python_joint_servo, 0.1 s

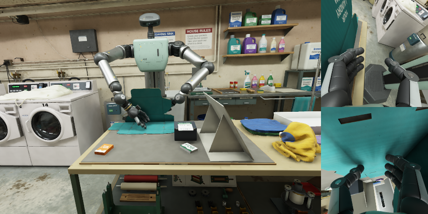R joints 79 20 -128 69 -18 32 -24, 552 -24 858, -14 62 -78, -99 0 17, 50, tips 0 -35 145, 23 34 147, 0 33 146, -23 33 146. L joints 51 42 -89 89 -40 32 138, 399 22 898, -28 -84 -46, -92 10 37, 50, tips 0 35 145, 23 -33 146, 0 -33 147, -23 -34 147. Torso joints 859. Base. Camera 1567 146 1222, -97 -6 -24, -5 100 -4
right.servo_j([1.385, 0.355, -2.233, 1.196, -0.318, 0.566, -0.413])
right.gripper.move(0.050)
right.move_thumb(0.000, -0.035, 0.145)
right.move_index(0.023, 0.034, 0.147)
right.move_middle(0.000, 0.033, 0.146)
right.move_ring(-0.023, 0.033, 0.146)
left.servo_j([0.898, 0.738, -1.556, 1.554, -0.692, 0.552, 2.400])
left.gripper.move(0.050)
left.move_thumb(0.000, 0.035, 0.145)
left.move_index(0.023, -0.033, 0.146)
left.move_middle(0.000, -0.033, 0.147)
left.move_ring(-0.023, -0.034, 0.147)
torso.move(0.859)
base.move(0.000, 0.000, 0.000)

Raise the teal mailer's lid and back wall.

right.servo_j([1.366, 0.362, -2.234, 1.204, -0.298, 0.531, -0.429])
right.move_index(0.023, 0.029, 0.148)
right.move_middle(0.000, 0.033, 0.147)
right.move_ring(-0.023, 0.033, 0.147)
left.servo_j([0.838, 0.817, -1.557, 1.696, -0.559, 0.378, 2.235])
left.move_index(0.023, -0.034, 0.147)
left.move_middle(0.000, -0.033, 0.146)
left.move_ring(-0.023, -0.035, 0.146)
torso.move(0.858)
